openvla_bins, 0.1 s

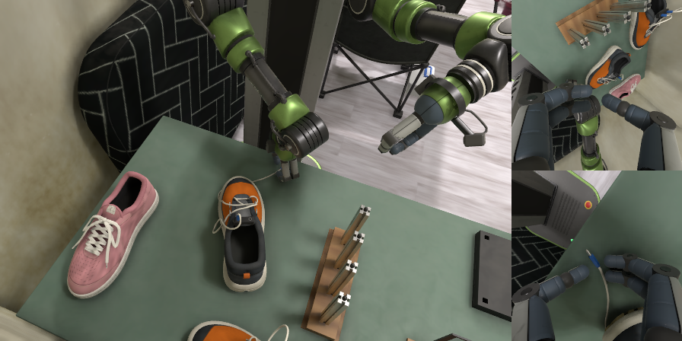R 64 -4 958, -5 55 83, 39 78 -50, 19, tips 0 -19 129, 12 18 131, -12 18 131. L 219 -36 611, -52 57 64, -65 22 -73, 12, tips 0 15 130, 12 -14 131, -12 -14 131. Base. Camera 790, 4 -56 -83

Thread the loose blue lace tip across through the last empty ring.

128 128 128 128 128 128 21 128 128 128 128 128 128 128 128 128 128 128 128 128 128 128 25 128 128 128 128 128 128 128 128 128 128 128 128
